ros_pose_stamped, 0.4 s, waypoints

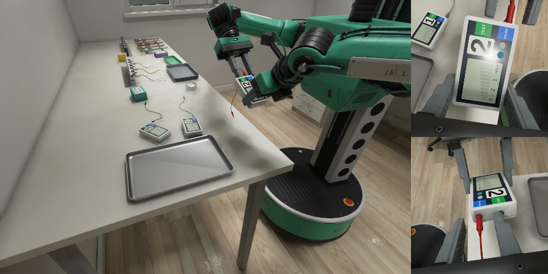R 510 92 203, -17 72 -67, 97 23 0, 36. L 509 183 163, 16 -65 -75, -97 -23 0, 59. Camera 776 681 430, -18 -78 -59, -97 24 -2
right_pose: {position: {x: 0.5099, y: 0.0923, z: 0.2028}, orientation: {x: -0.566, y: -0.717, z: -0.252, w: 0.321}}
right_gripper: {position: 0.0360}
left_pose: {position: {x: 0.5089, y: 0.1833, z: 0.1634}, orientation: {x: 0.733, y: -0.579, z: 0.280, w: 0.220}}
left_gripper: {position: 0.0594}

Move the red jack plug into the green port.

right_pose: {position: {x: 0.5100, y: 0.0922, z: 0.2031}, orientation: {x: -0.562, y: -0.720, z: -0.252, w: 0.318}}
right_gripper: {position: 0.0000}
left_pose: {position: {x: 0.5089, y: 0.1833, z: 0.1638}, orientation: {x: 0.733, y: -0.578, z: 0.281, w: 0.221}}
left_gripper: {position: 0.0497}
